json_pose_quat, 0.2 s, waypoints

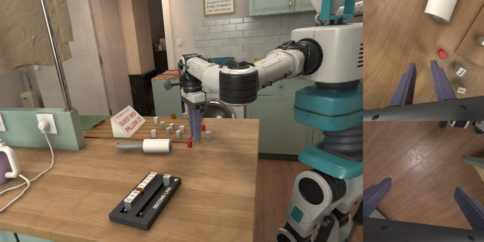R 374 -343 174, 0 0 -100, 0 100 0, 128. L 237 490 67, 0 0 -100, 99 -16 0, 30. Base. Camera -518 904 433, 85 -41 -34, -46 -89 -8
{"right": {"position": [0.374, -0.343, 0.174], "rotation": [0.000, 0.000, -1.000, 0.001], "gripper": 0.128}, "left": {"position": [0.237, 0.490, 0.067], "rotation": [0.003, -0.761, -0.648, 0.000], "gripper": 0.030}, "base": [0.000, 0.000, 0.000]}

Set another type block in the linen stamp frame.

{"right": {"position": [0.373, -0.344, 0.174], "rotation": [0.000, 0.000, -1.000, 0.000]}, "left": {"position": [0.281, 0.445, 0.067], "rotation": [-0.001, -0.825, -0.565, -0.001]}}
